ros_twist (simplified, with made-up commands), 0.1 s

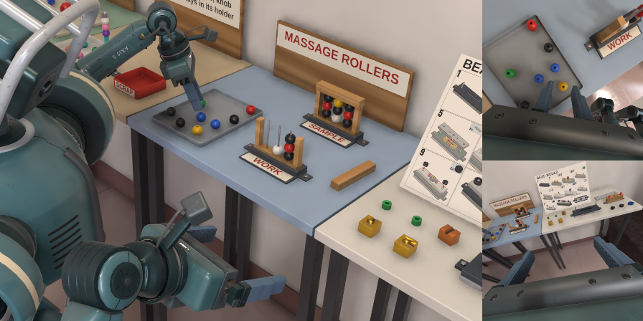R 374 -157 273, 62 66 -42, 73 -68 0, 110. L 245 577 88, 37 2 -93, 8 -100 1, 33. Base. Camera 385 -776 820, -2 84 -55, 100 5 4

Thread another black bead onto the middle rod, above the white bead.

right_twist: {linear: {x: 0.000, y: 0.000, z: 0.000}, angular: {x: 0.00, y: 0.00, z: 0.00}}
right_gripper: {position: 0.110}
left_twist: {linear: {x: -0.103, y: 0.047, z: -0.074}, angular: {x: 0.00, y: 0.01, z: 0.21}}
left_gripper: {position: 0.033}
cmd_vel: {linear: {x: 0.000, y: 0.000}, angular: {z: 0.00}}
